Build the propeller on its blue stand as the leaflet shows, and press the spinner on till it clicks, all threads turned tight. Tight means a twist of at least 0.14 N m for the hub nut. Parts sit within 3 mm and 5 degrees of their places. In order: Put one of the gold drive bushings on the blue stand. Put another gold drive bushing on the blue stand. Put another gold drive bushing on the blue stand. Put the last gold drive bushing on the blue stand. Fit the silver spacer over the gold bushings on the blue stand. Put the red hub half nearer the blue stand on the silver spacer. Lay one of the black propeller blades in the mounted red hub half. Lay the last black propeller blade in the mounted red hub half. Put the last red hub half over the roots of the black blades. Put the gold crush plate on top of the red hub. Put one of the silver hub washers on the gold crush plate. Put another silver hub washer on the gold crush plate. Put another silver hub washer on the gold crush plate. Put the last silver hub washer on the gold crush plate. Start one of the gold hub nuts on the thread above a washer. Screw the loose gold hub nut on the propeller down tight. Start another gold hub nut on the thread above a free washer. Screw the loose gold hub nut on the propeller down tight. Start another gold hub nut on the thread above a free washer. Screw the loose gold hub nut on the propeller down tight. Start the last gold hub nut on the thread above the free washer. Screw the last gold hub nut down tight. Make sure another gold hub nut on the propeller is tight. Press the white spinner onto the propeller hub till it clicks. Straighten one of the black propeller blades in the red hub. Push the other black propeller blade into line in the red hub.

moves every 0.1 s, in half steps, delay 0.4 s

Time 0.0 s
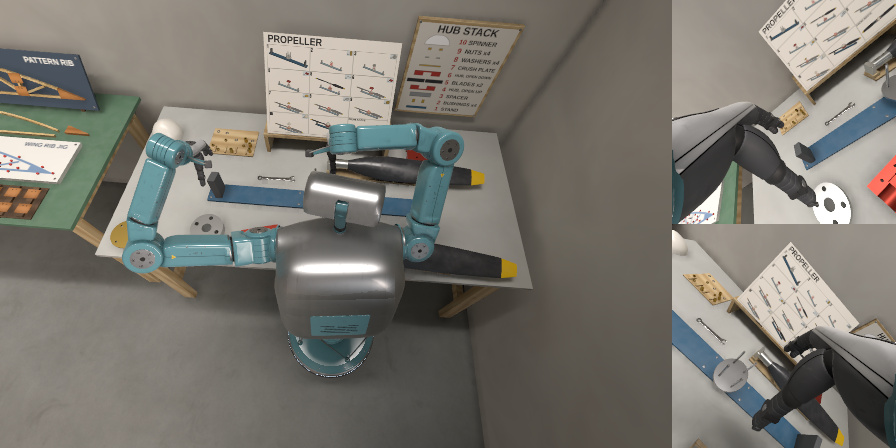C562 R505695415500600500498500600096t515488623i521606624m504606625e577660398 L405700409500600500502500400096t515512623i521394624m504394625e378699337

hold
R509504510
R524512524500498500500
R544520541500496500500
R565530556500494500500
R584536562500492500500
R596542563500490500500
R605544556500488500500e606564499
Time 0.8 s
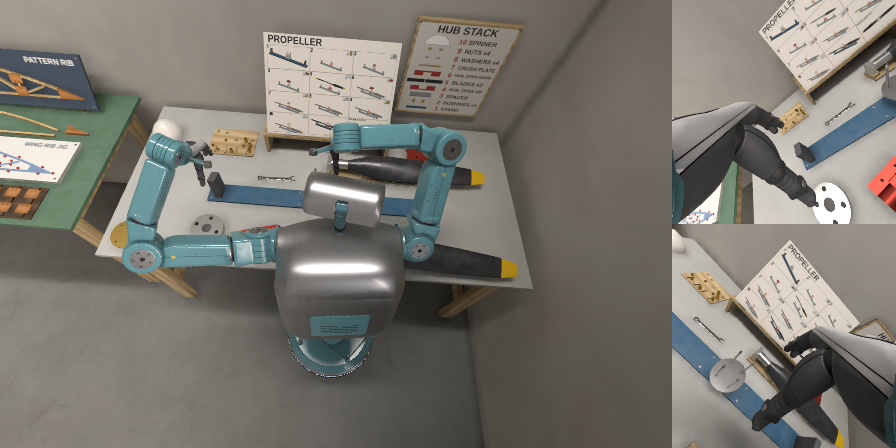C562 R508697418500600500497500600096t515488623i521606624m504606625e579662399 L405700409500600500502500400096t515512623i521394624m504394625e378699337

R607544551500488500500e606566485
R611544544500488500500e603572473
R613544537500488500500e598578464
R616544530500488500500e590576452
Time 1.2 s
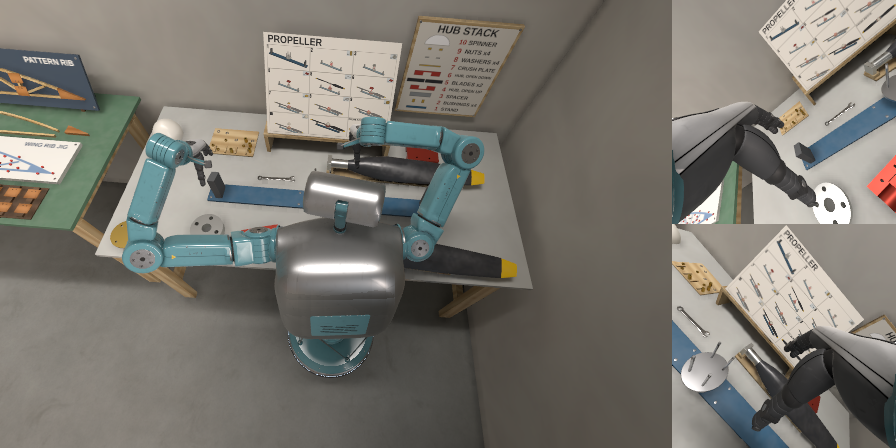C562 R527705432500600500490500600096t515488623i521606624m504606625e598672404 L405700409500600500502500400096t515512623i521394624m504394625e378699337

R617542521499488498500e582572440
R612542512499490498500e570566433
R604538506500492500500
R586530501500494500500
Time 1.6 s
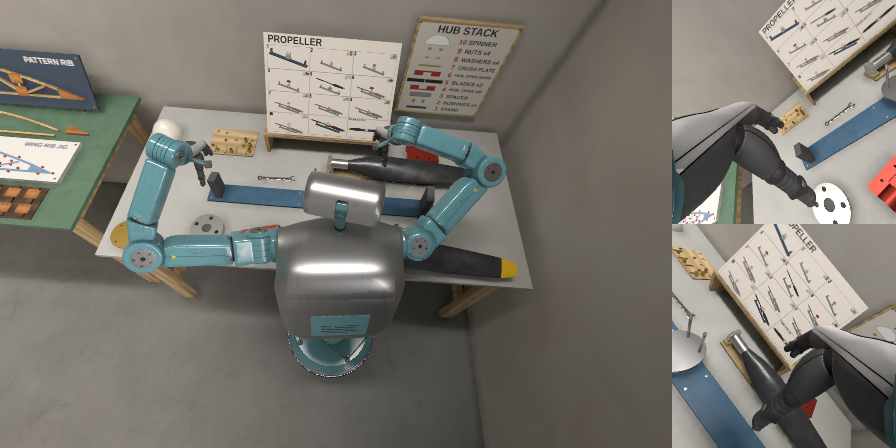C562 R548713440499600500482500598096t515488623i521606624m504606625e620688399 L405700409500600500502500400096t515512623i521394624m504394625e378699337

R561520496
R534512496
R514504498
hold
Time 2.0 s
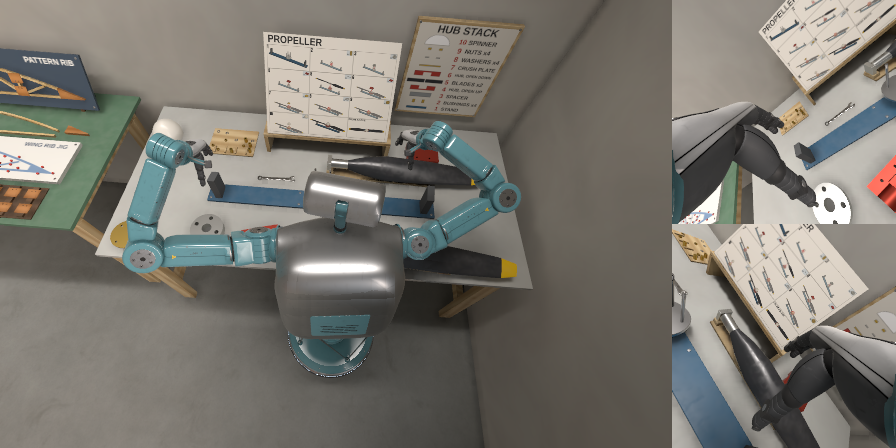C562 R574723443499600500474500597096t515488623i521606624m504606625e636703385 L405700409500600500502500400096t515512623i521394624m504394625e378699337

hold
R498500501
R500494500502498499500e499500504 L499494498e499494498
R499478498e497500509 L501478496e499480496
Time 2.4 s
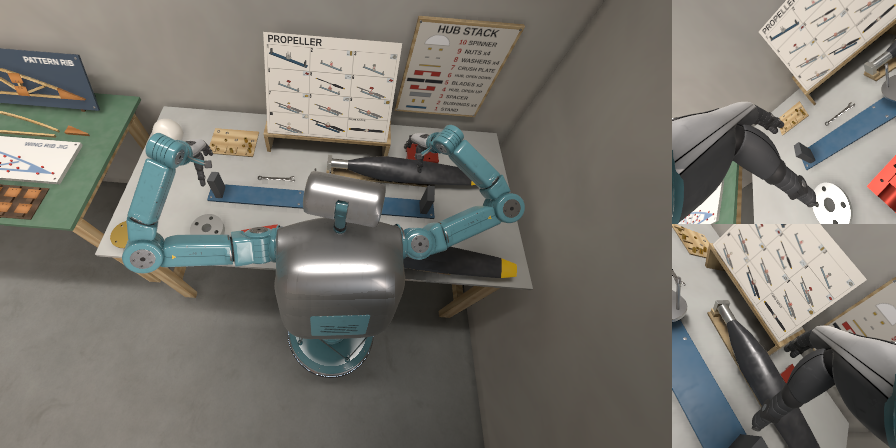C562 R581725443500600500473500596096t515488623i521606624m504606625e640708378 L405700409500600500502500400096t515512623i521394624m504394625e378699337

R499460496e494492516 L501462496e500462492
R499452498e491484519 L499452498502500499500e503448489
R500450500e487484521 L500450500e505442488
R501456502e487486521 L501454502500500500500e503444491
R501468504e489488514 L499466504e499456496
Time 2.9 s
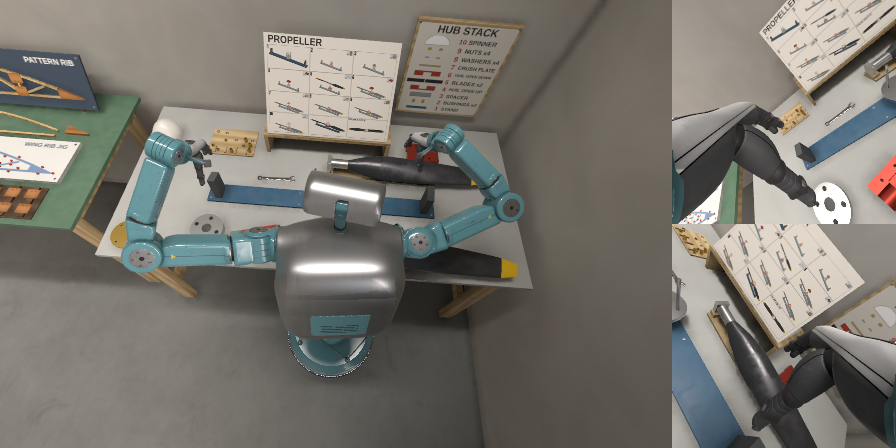C562 R581724443500600501472499596096t515488623i521606624m504606625e639708379 L405699409500600500502500400096t515512623i521394624m504394625e378697337

R499484504e491498511 L499484504e496476501
R499498502e493508511 L501498504e497492503
Le499500502
hold
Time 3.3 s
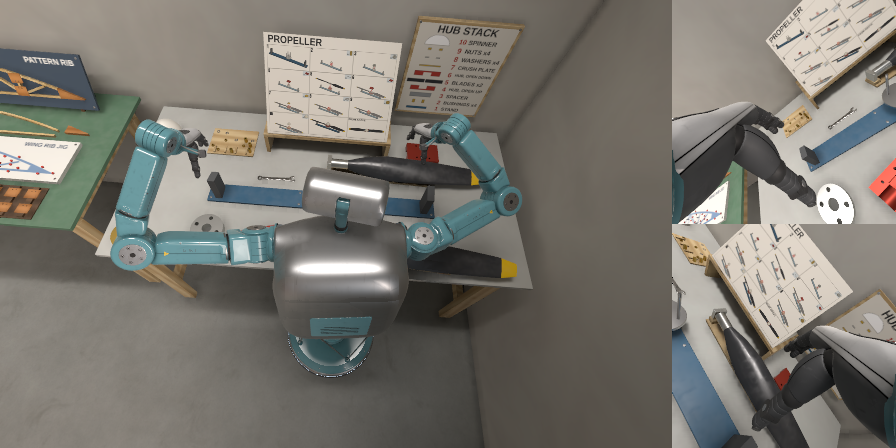C562 R581712442500600501472499596096t515488623i521606624m504606625e637705384 L405687408500600500502500400096t515512623i521394624m504394625e379685334

hold
hold
B499503496
B498511485
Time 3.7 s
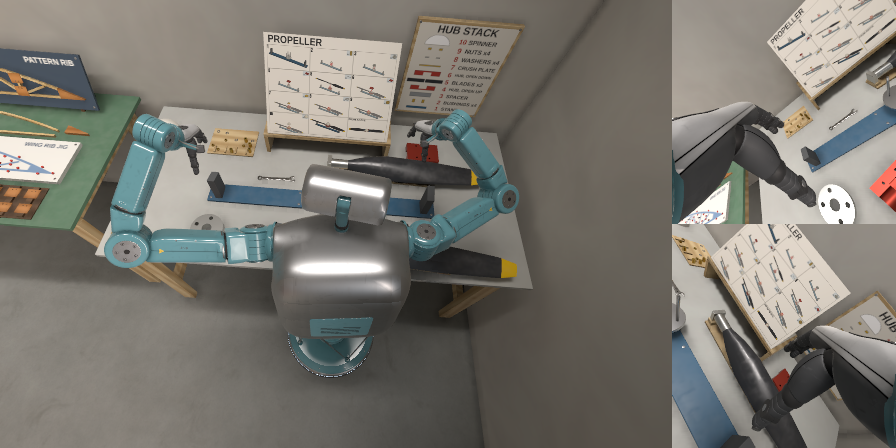C562 R581711443500600501472499596096t515488623i521606624m504606625e636705385 L405685409500600500502500400096t515512623i521394624m504394625e379682334

B496522472
B494532460
B493540449
B493546440
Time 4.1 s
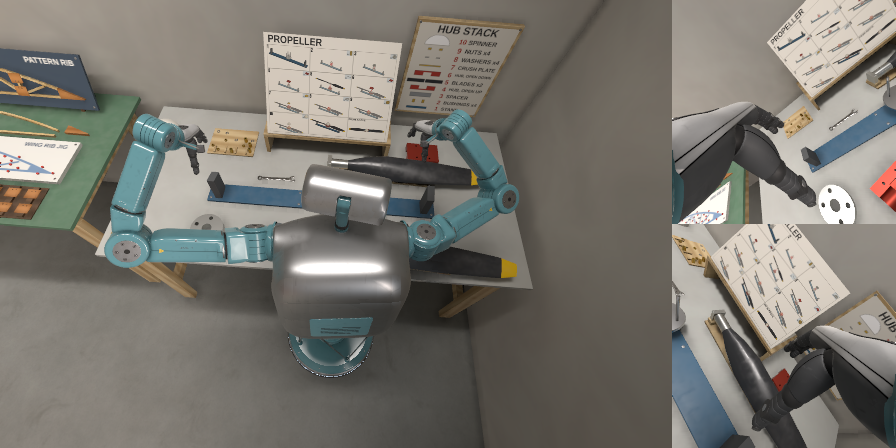C562 R581710443500600501472499596096t515488623i521606624m504606625e635705385 L406685409500600500502500400096t515512623i521394624m504394625e378682335

B493551434
B492555429
B492557427
L498500501500500500500 B492556428
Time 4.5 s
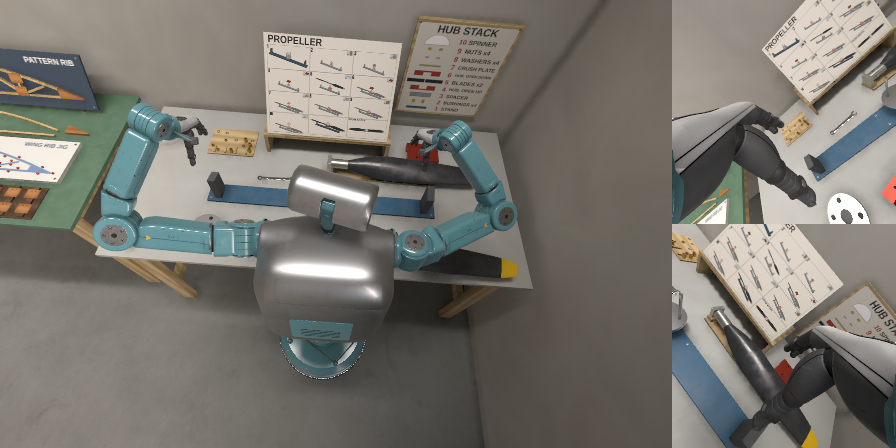C562 R581710431500600501484499599096t515488623i521606624m504606625e628705367 L403685418500600500490500401096t515512623i521394624m504394625e367682348

R500500500498500501500 B493554431
B493549436
B494543443
B494536453
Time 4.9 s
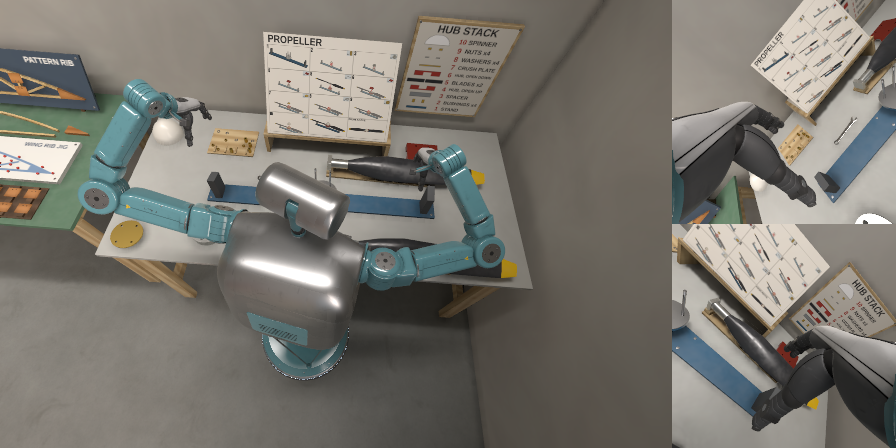C562 R577710411500600501506499600096t515488623i521606624m504606625e609705338 L400685437500600500468500405096t515512623i521394624m504394625e350681375

B495528464
B497518476
B499507489
hold
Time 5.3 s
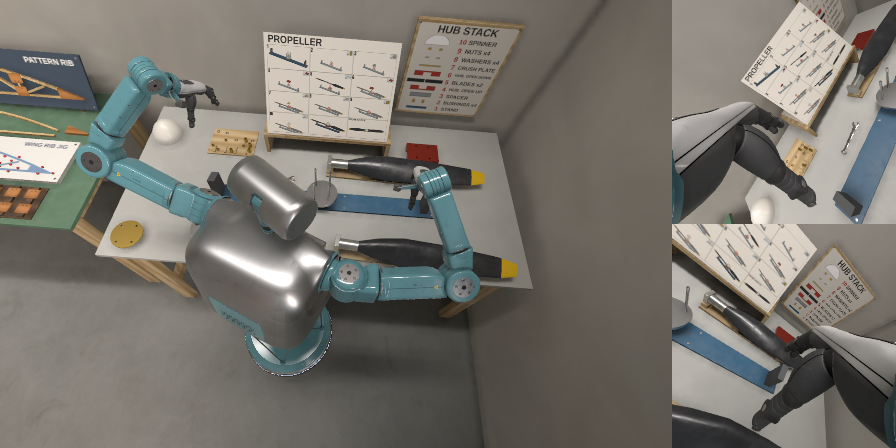C562 R569710393500600500526500597096t515488623i521606624m504606625e587705315 L401685454500600500450500413096t515512623i521394624m504394625e340681404

hold
R500500500
hold
hold
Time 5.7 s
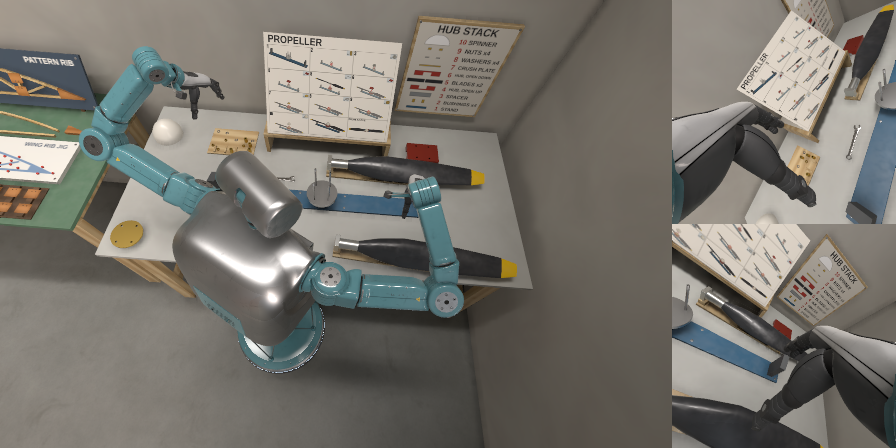C562 R565710386500600500533500594096t515488623i521606624m504606625e577705308 L403685461500600500443500418096t515512623i521394624m504394625e338681415

hold
hold
hold
hold
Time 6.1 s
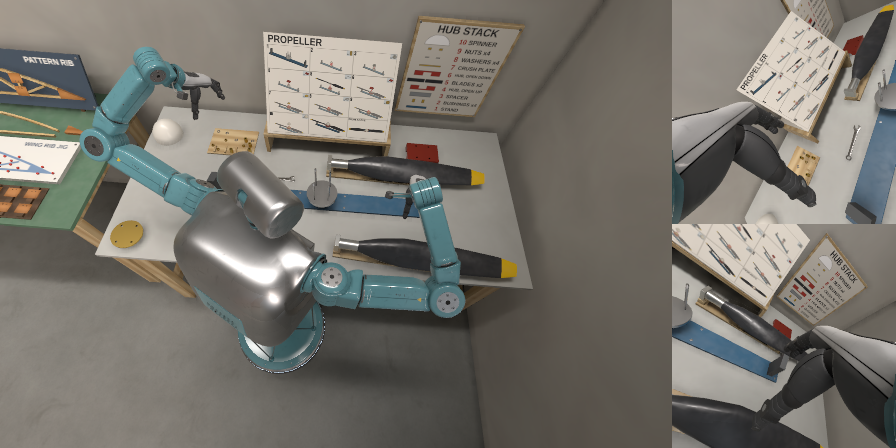C562 R566710386500600500533500594096t515488623i521606624m504606625e577705308 L403685460500600500443500418096t515512623i521394624m504394625e338681415

Li499500500m500513500
Li496500500m500539491
Li495500500m501556468
Li495500500m502546454
Lm502523460
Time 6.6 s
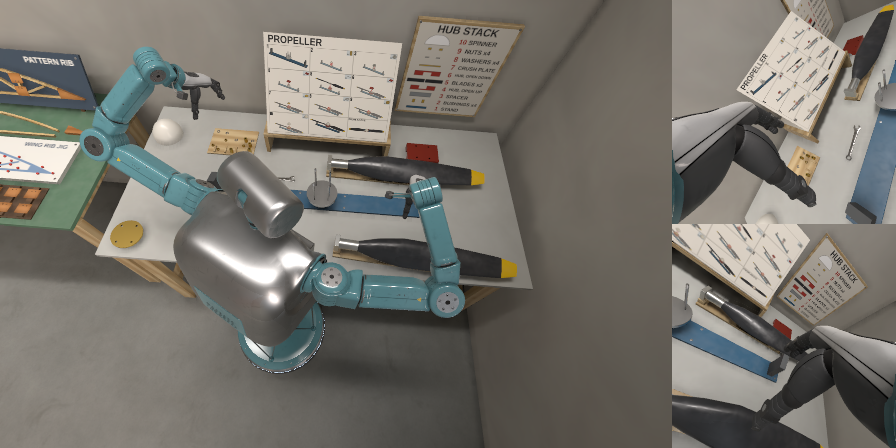C562 R566710386500600500533500594096t515488623i521606624m504606625e577705308 L403685460500600500443500418096t515512623i521394624m504394625e338681415

hold
hold
hold
Lm500500499
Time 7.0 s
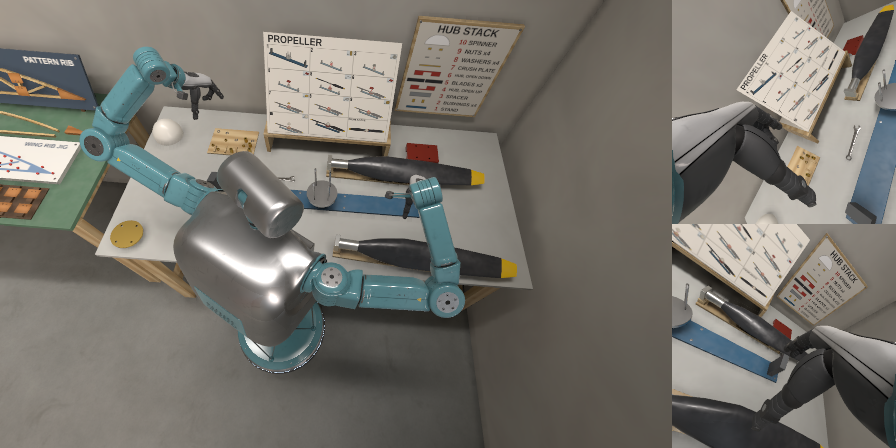C562 R566710386500600500533500594096t515488623i521606624m504606625e577705308 L403685460500600500443500418074t515512623i516395624m505450596e338681415

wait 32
L493516512500498500500t500498501i500507502
L487532525500496500500t500493502i500513502
L480548537500496500500t500488501i500516501
L478556544500494500500t500488501i500512500e494552514
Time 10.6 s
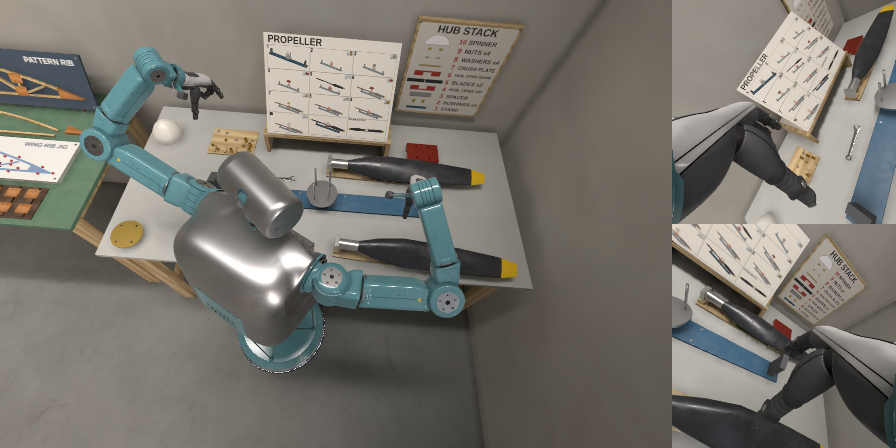C562 R566710386500600500533500594096t515488623i521606624m504606625e577705308 L403685460500600500443500418072t515512623i515395624m506456574e338681415

L476566551500490500500t500490500i500510500e483512472
L467578558501486502500i500512500
L463590565501484502500t500496498i500511500
L461594572500482500500t500492499i500511499
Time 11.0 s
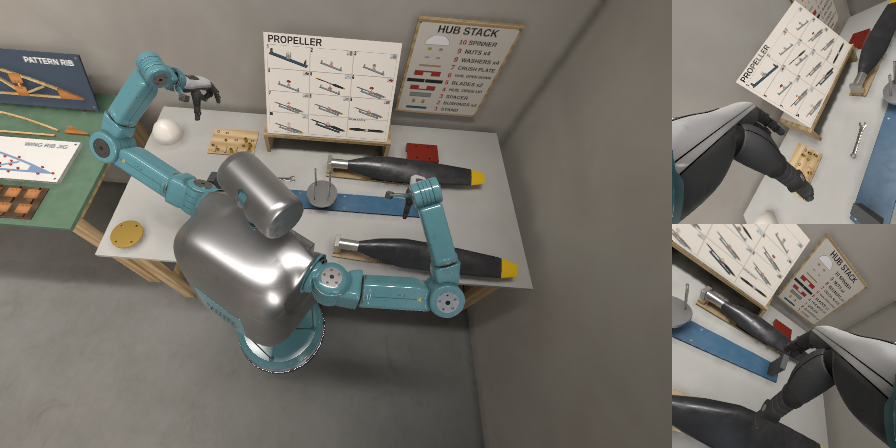C562 R566710386500600500533500594096t515488623i521606624m504606625e577705308 L400693466501600500446500416056t515505625i515410626m506456574e338690420

L462594574502480499500t500489500i500506500
L461594572502480499500t500488500i500505500
L461594572502480501500t500489500i500504500
L461594572502478501500t500490500
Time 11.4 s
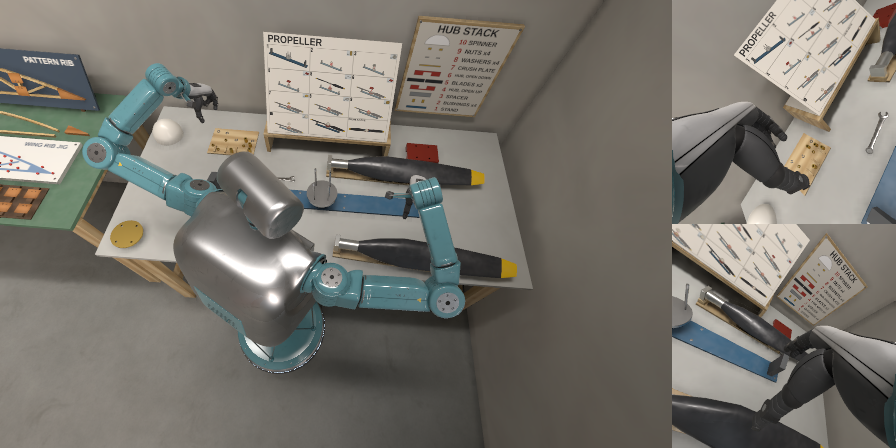C562 R566710386500600500533500594096t515488623i521606624m504606625e577705308 L393710479500600499455499411040t515495624i515423626m506456574e335692413

L463594572500478500500t501495499i501509498m500500499
L463594572500480500500t500501500i500501500m500500501
L462594574502482501500t499500500m500500501
L462594574502482501500t501488498i501508498m500500499
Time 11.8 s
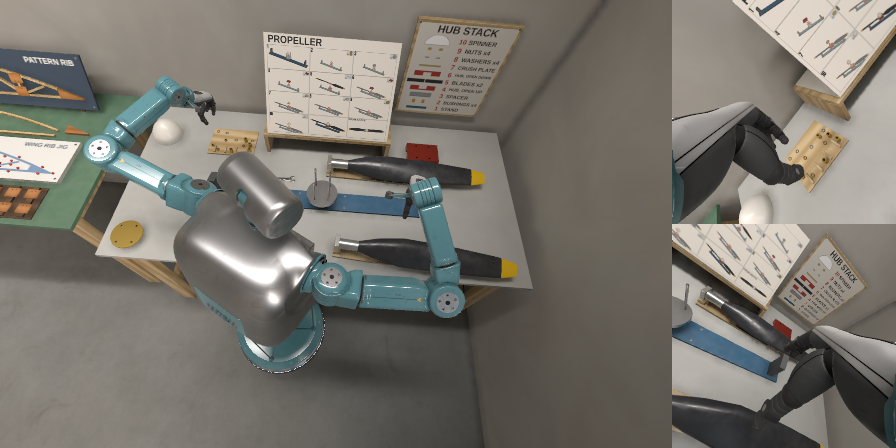C562 R566710386500600500533500594096t515488623i521606624m504606625e577705308 L385731495500600500468500405023t515481624i515429625m506456574e335692413

L463592572502484499500t500499500i500499500m500500499
L465584565502486499500t500497500i500502500
L473570554502490501500t499503501i499494501m500500501
L481552539501494502500
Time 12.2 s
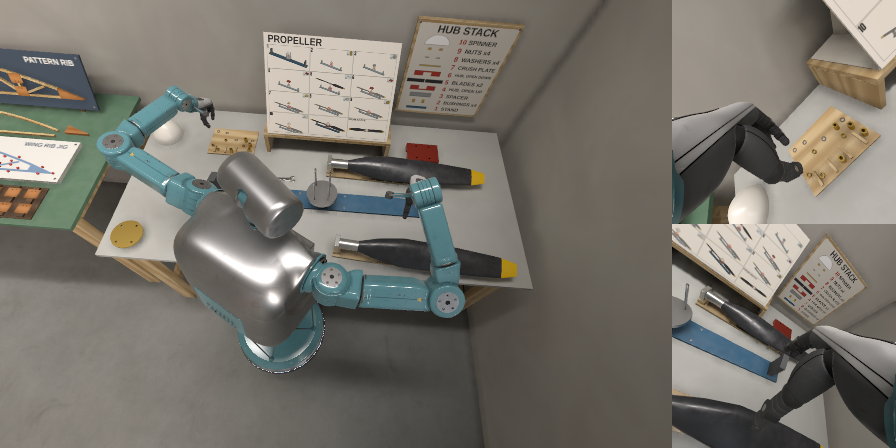C562 R566710386500600500533500594096t515488623i521606624m504606625e577705308 L378748508500600499480499402020t515479624i515432625m506457575e338697421

L487532525
L493514512t500501500
hold
hold
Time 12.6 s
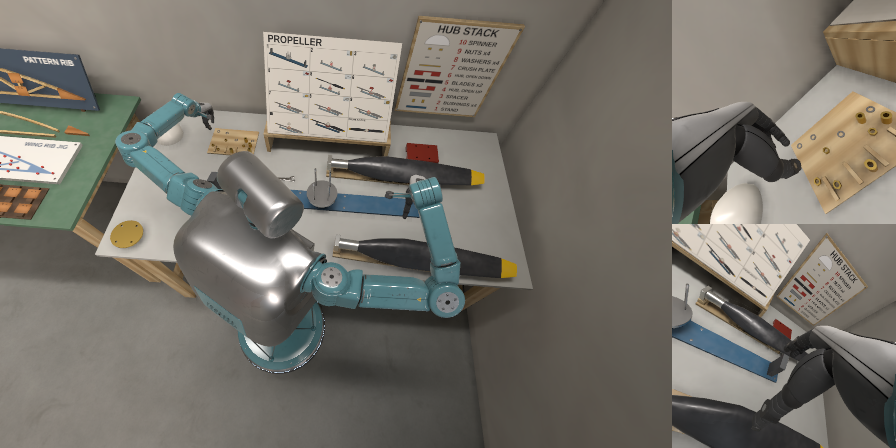C562 R566710386500600500533500594096t515488623i521606624m504606625e577705308 L370767523500600499490499400015t515475624i516433625m506457574e343706431

hold
L511506488502494499500
L526514475500490500500
L542522460500484500500
L554530450500478500500
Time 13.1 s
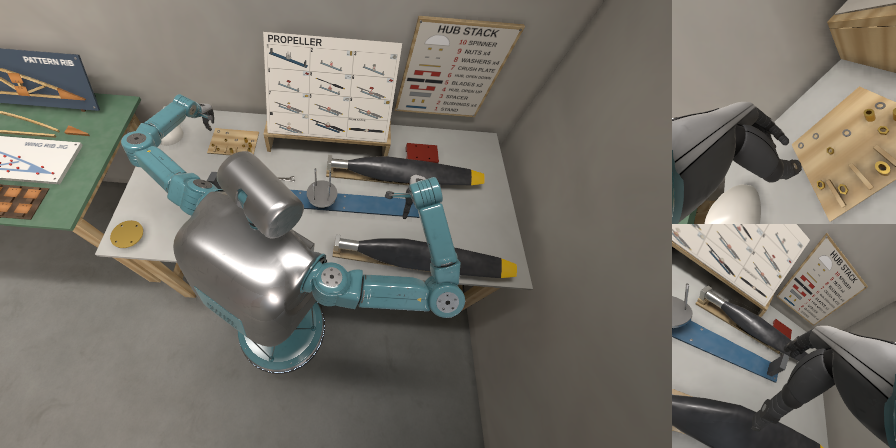C562 R566710386500600500533500594096t515488623i521606624m504606625e577705308 L369770525500600500491500400017t515476624i515431625m506457574e345708433

L559534447500474500500
L558532449500474500500
L546526459500480500500
L531516472499488498500
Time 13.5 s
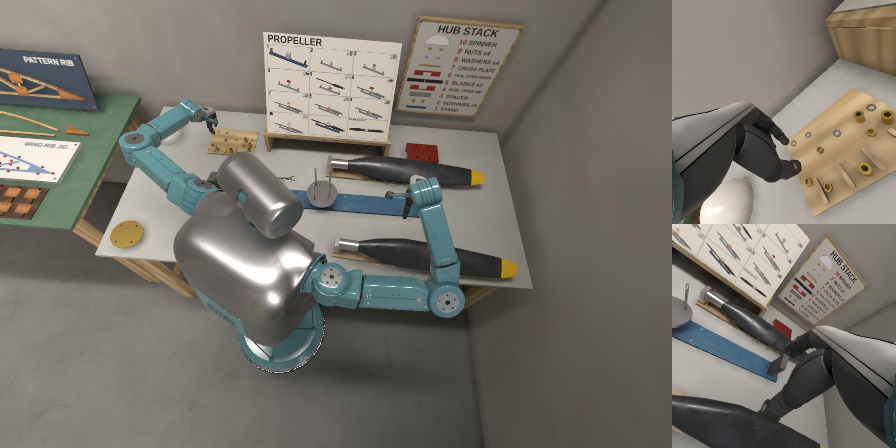C562 R566710386500600500533500594096t515488623i521606624m504606625e577705308 L374773521500600500498500400017t515476624i515431625m506457574e344707432

L516508485
hold
L500502500
hold
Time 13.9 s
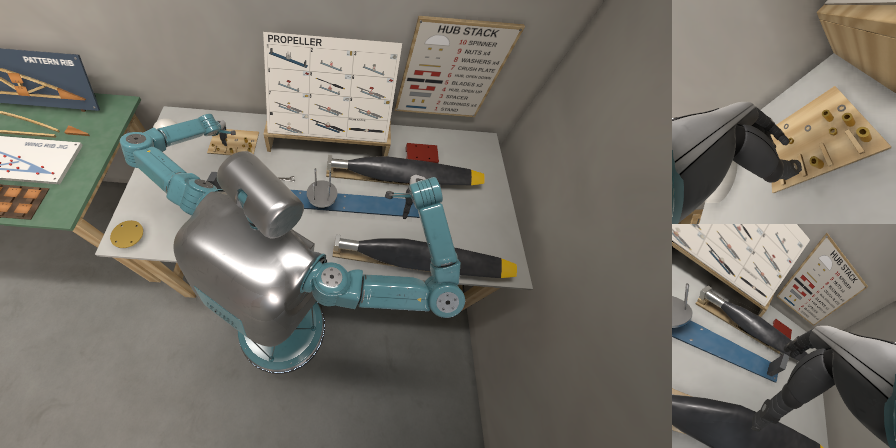C562 R566710386500600500533500594096t515488623i521606624m504606625e577705308 L386779510499600501515501401017t515476624i515431625m506457574e344708432

L500502500
L502514499
L504528499499500502500
L504538499
L502538499
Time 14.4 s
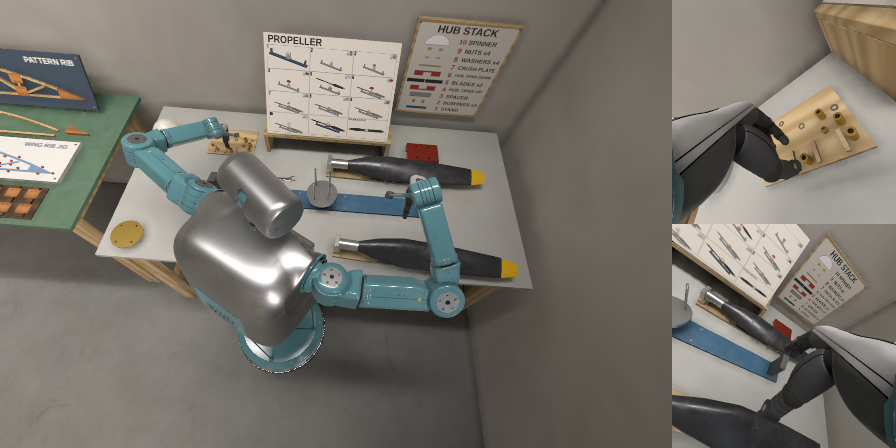C562 R566710386500600500533500594096t515488623i521606624m504606625e577705308 L388781508500600500517500402017t515476624i515431625m506457574e345709432

L502530499
L500520500
L500512500
hold
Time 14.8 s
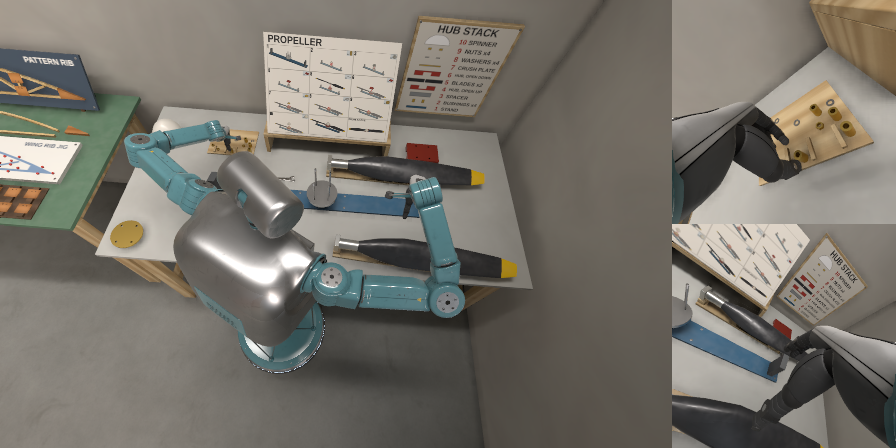C562 R566710386500600500533500594096t515488623i521606624m504606625e577705308 L388786508499600499517500402017t515476624i515431625m506457574e346711434

hold
hold
Lt500495500i500503500
hold
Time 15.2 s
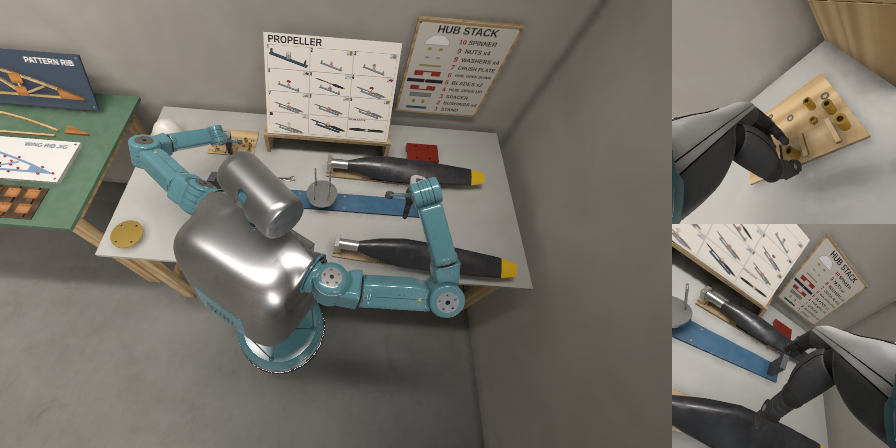C562 R566710386500600500533500594096t515488623i521606624m504606625e577705308 L389791508499600500517500402017t515476624i515431625m506457574e347713435

Li500503500
Lt500496500i500503500
Lt500496500i500503500
Li500503500
Lt500496500i500503500
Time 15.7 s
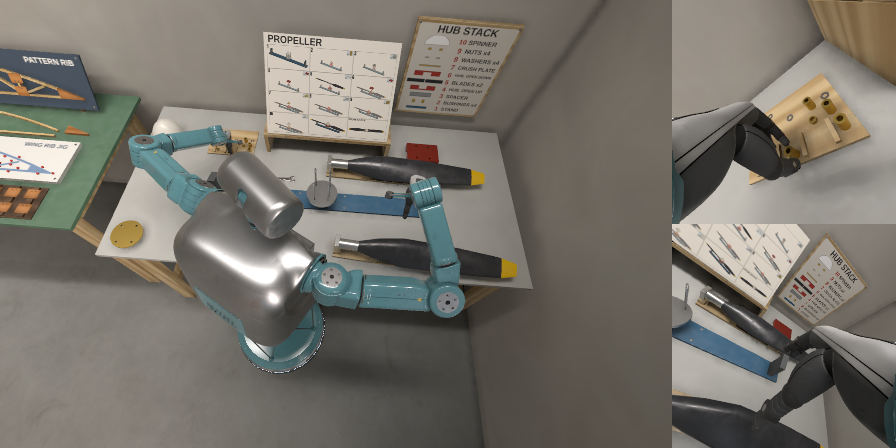C562 R566710386500600500533500594096t515488623i521606624m504606625e577705308 L389791508499600500517500402012t515472624i515433625m506457574e347713435

Lt500496500i500503500
Lt500496500i500504500
Lt500501500i499500500
Lt500496499i500504499m500500499
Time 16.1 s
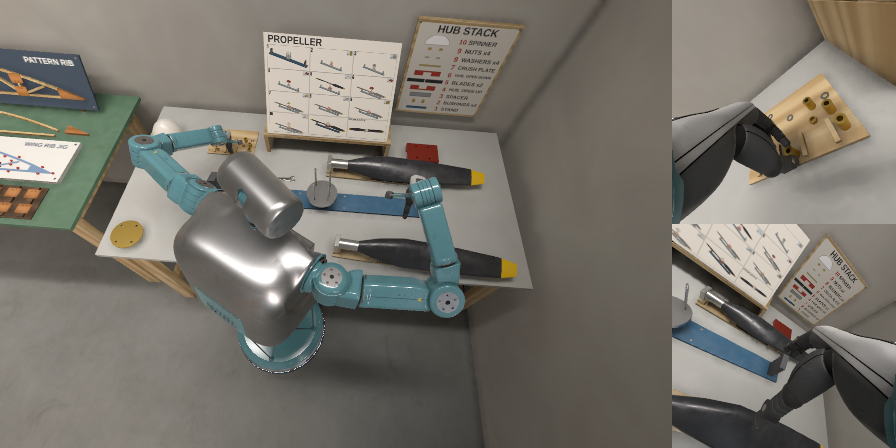C562 R566710386500600500533500594096t515488623i521606624m504606625e577705308 L389791508499600500517500402006t515468624i516436625m506457574e347713435

Lt501491497i502509497m500500497
Lt501487496i502512496
Lm500500497
Lt501488496i502511496m500500497
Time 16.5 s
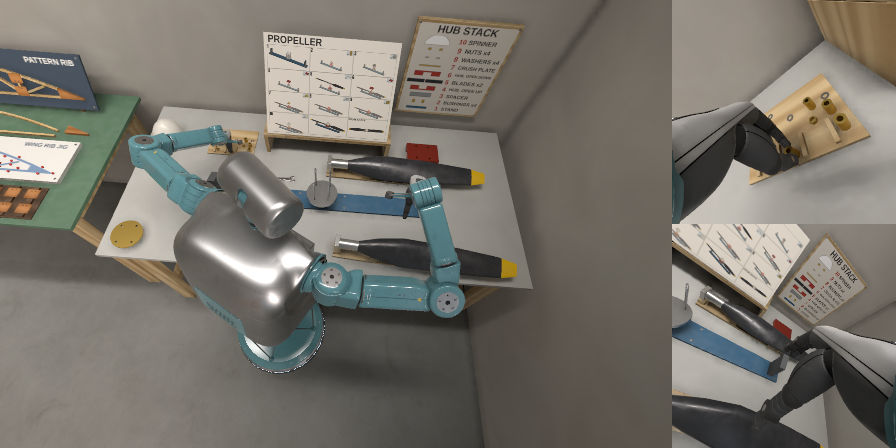C562 R566710386500600500533500594096t515488623i521606624m504606625e577705308 L389791508499600500517500402004t515466625i515438625m506457574e347713435

Lm500500497
Lm500500497
Lm500500497
hold
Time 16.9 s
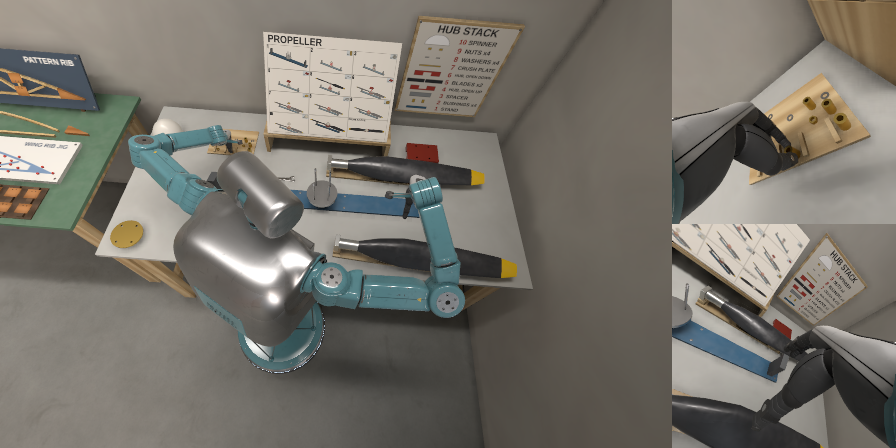C562 R566710386500600500533500594096t515488623i521606624m504606625e577705308 L389791508499600500517500402001t516464624i516439625m507456571e347713435

L500488500m500500497
L500470500
L506454498m500500497
L517450495499504498500
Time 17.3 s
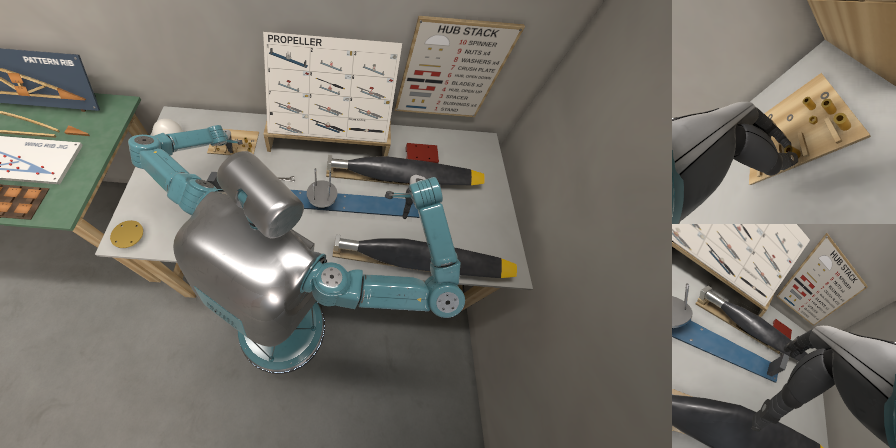C562 R566710386500600500533500594096t515488623i521606624m504606625e577705308 L389791508499600500517500402001t516464624i516439625m507456567e347713435

L540448488500512500500
L569446479500518500500m500499499
L589444471500524500500
L602446465500532500500
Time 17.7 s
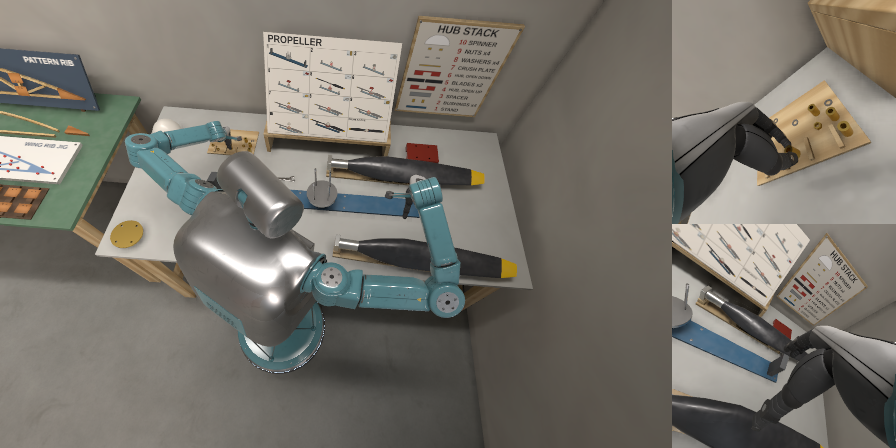C562 R566710386500600500533500594096t515488623i521606624m504606625e577705308 L390784508499600500517500401001t516464624i516439625m507456564e346711434

L607448459498538501500
L608450457498542501500e530510529
L608452455500544500500e532508530
L607454453499546498500e538518530
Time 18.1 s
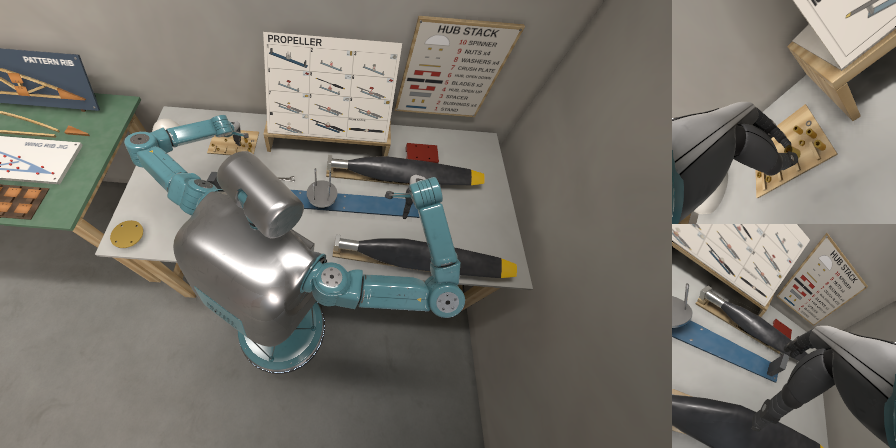C562 R566710386500600500533500594096t515488623i521606624m504606625e577705308 L405772503499600500502500400002t516464624i516439625m507455563e347710435

L608456449498548499500e543520533
L606458449500550500500
L607458447500552500500
L607458445499552498500
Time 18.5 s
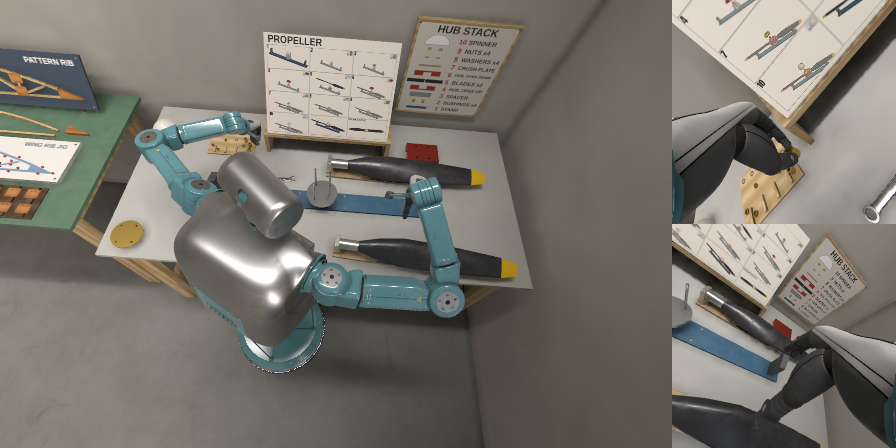C562 R566710386500600500533500594096t515488623i521606624m504606625e577705308 L429761493499600500470500404002t516464624i516439625m507455563e353713440

L604460443499550498500
L604462443500548500500
L605462439500546500500
L604464437500544500500e592496527
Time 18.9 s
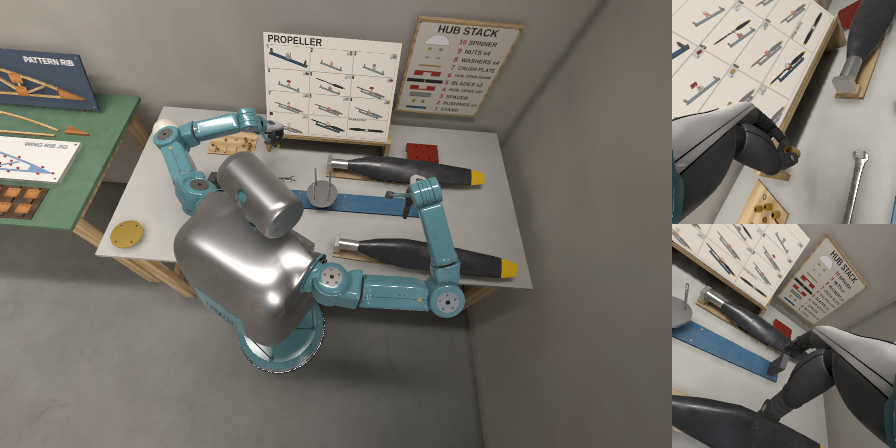C562 R566710386500600500533500594096t515488623i521606624m504606625e577705308 L452752482499600500437500422002t516464624i516439625m507455563e364717448

L603468433499542498500e598488521
L603472431498538499500
L597480433500532500500
L587490436500526500500
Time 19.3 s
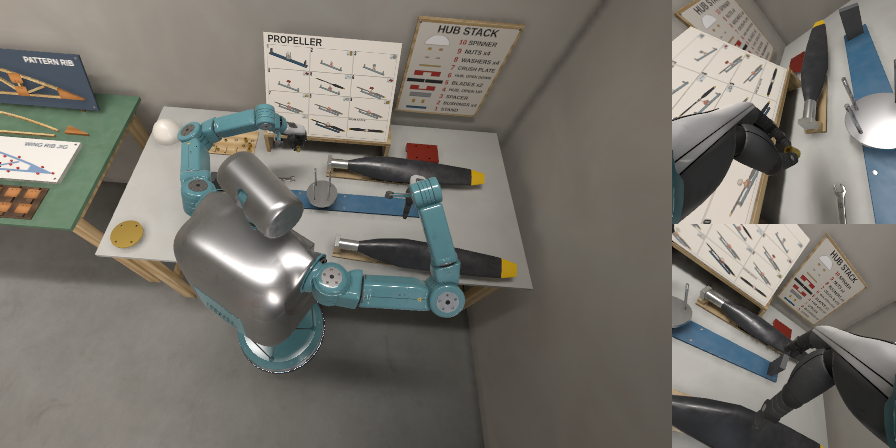C562 R566710386500600500533500594096t515488623i521606624m504606625e577705308 L472745471499600501416500446002t516464624i516439625m507455563e382719456

L568502448499520498500
L544514466499512498500
L522518483499506498500
L507510494
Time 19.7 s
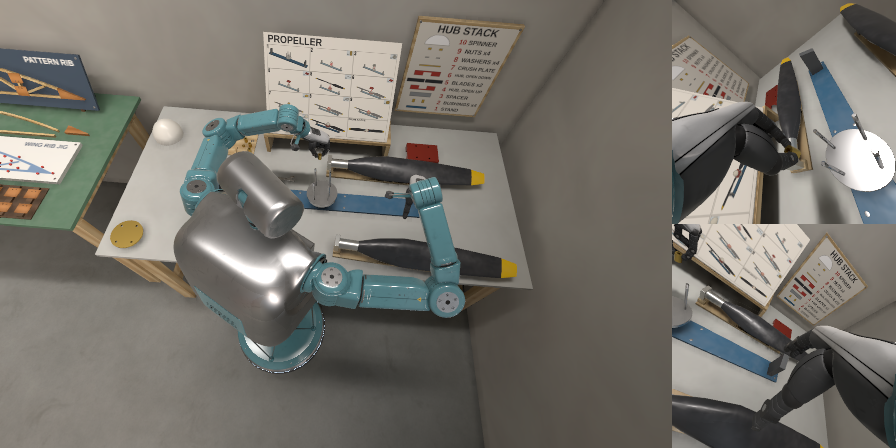C562 R566710386500600500533500594096t515488623i521606624m504606625e577705308 L496739455499600501403499474002t516464624i516439625m507455563e404717459

hold
hold
hold
L501512502
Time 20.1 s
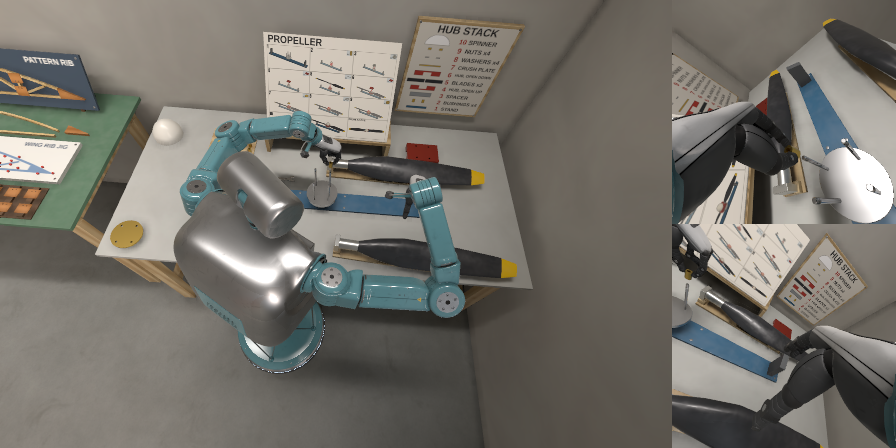C562 R566710386500600500533500594096t515488623i521606624m504606625e577705308 L504741448499600500402499482002t516464624i516439625m507455563e414718458

L501524502
L499526502
L499520502
L500516500
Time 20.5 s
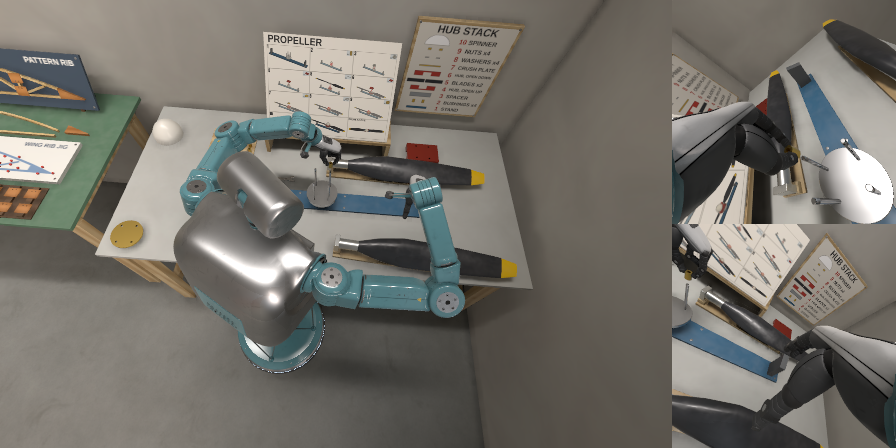C562 R566710386500600500533500594096t515488623i521606624m504606625e577705308 L504741448500600500402500482002t516464624i516439625m507455563e414719458

L500514500
L500508500
hold
Lt502489496
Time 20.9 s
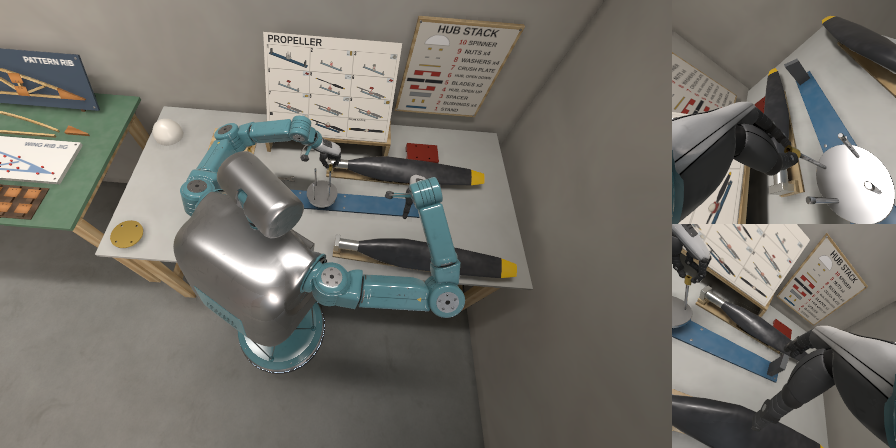C562 R566710386500600500533500594096t515488623i521606624m504606625e577705308 L504746449500600500402500482002t516464624i516439625m507455563e413721458

hold
L500502500
L500516500498500501500
L500528500494500500500
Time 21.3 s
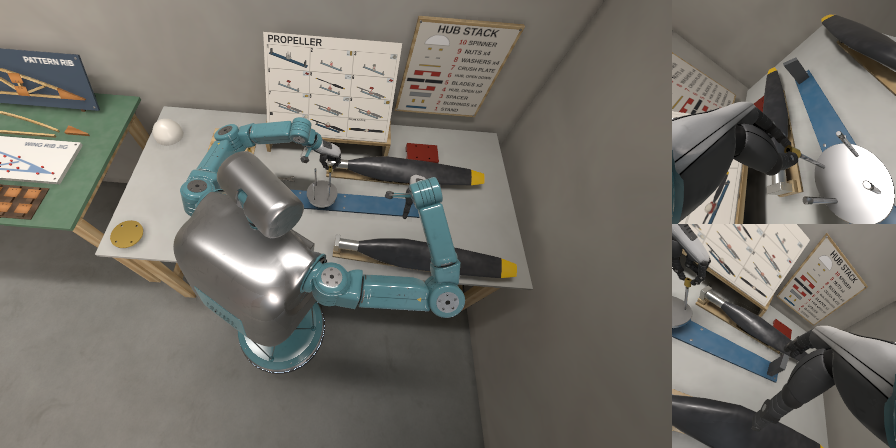C562 R566710386500600500533500594096t515488623i521606624m504606625e577705308 L504748449500600500402500482002t516464624i516439625m507455563e413722457

L499530504480500496500
L498528507467500493500
L498530509458500492500
L498532509453500491500
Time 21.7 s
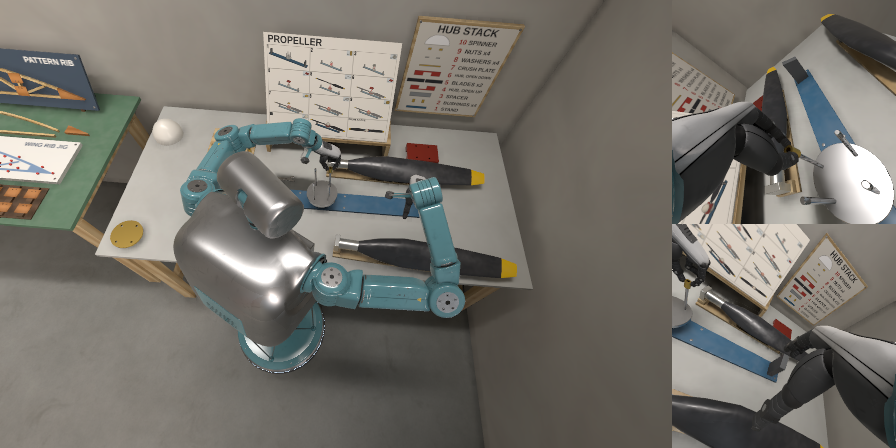C562 R566710386500600500533500594096t515488623i521606624m504606625e577705308 L504750449500600499402499482002t517464624i516439625m507455563e413723457

L498534509456500492500
L498538507465500494500
L499546502480500498500
L500554500e493520492
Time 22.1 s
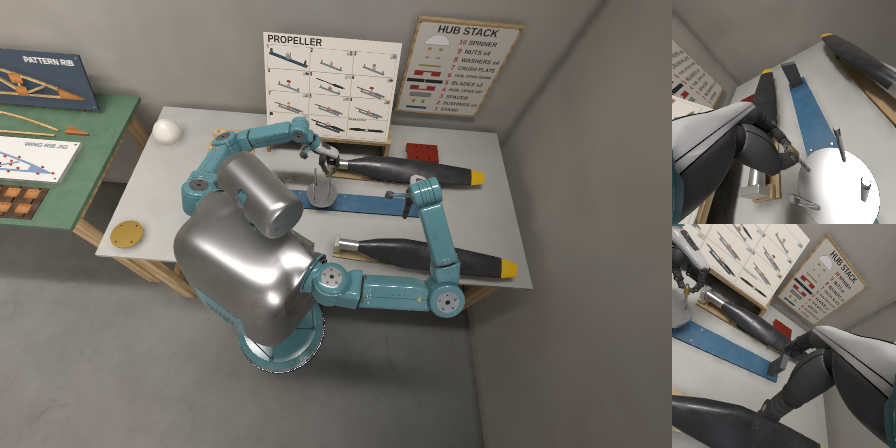C562 R566710386500600500533500594096t515488623i521606624m504606625e577705308 L504756449504596474402500482002t517464624i516440625m507455563e409729456

L500554500
L500548500
L500538500
L500524500
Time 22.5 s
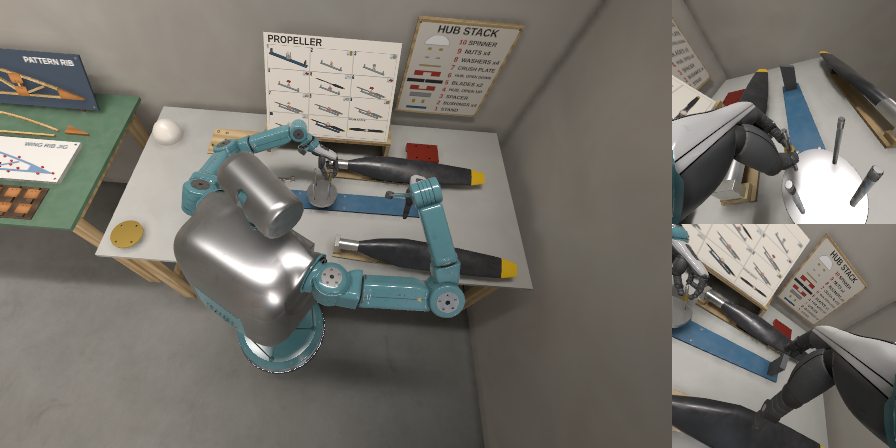C562 R566710386500600500533500594096t515488623i521606624m504606625e577705308 L504765449508588454402499483002t517464624i516439625m507455563e408736453

L500512500
hold
hold
hold
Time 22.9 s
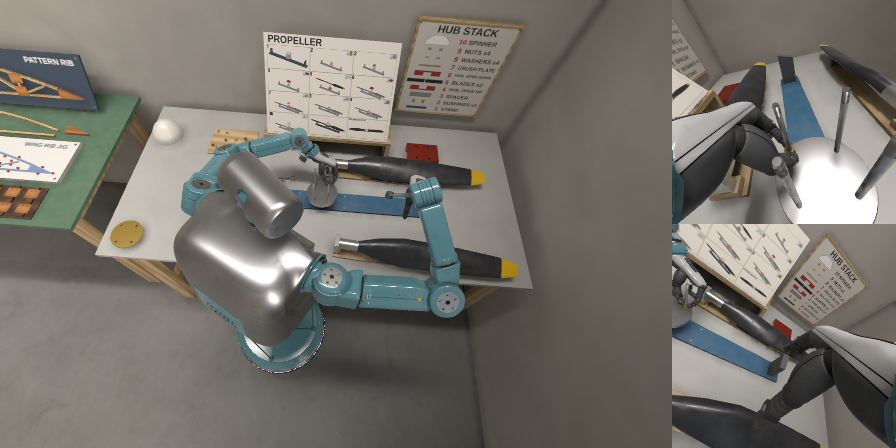C562 R566710386500600500533500594096t515488623i521606624m504606625e577705308 L504774449508588454402499482002t517464624i516439625m507455563e407740452

Lt500494498i500506498
Lt501500500i500501500
Lt500501500i500499500
Lt500501500i501498500
Lt500502500i501498500
Lt500503500i500497500
